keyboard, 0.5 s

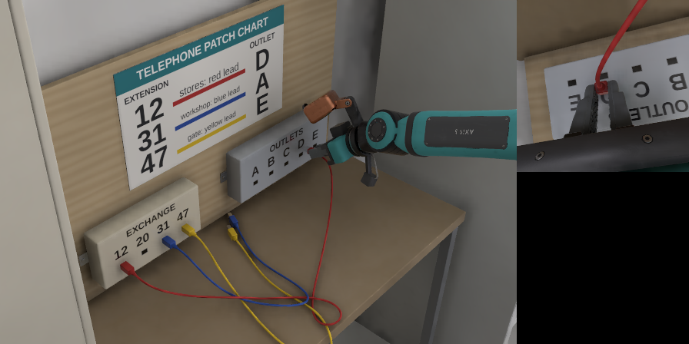R 130 839 1251, -59 57 57, -69 0 -72, 14. Camera 955, 0 58 81, 100 0 0

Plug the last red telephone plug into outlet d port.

> a1 f12 l1 x14
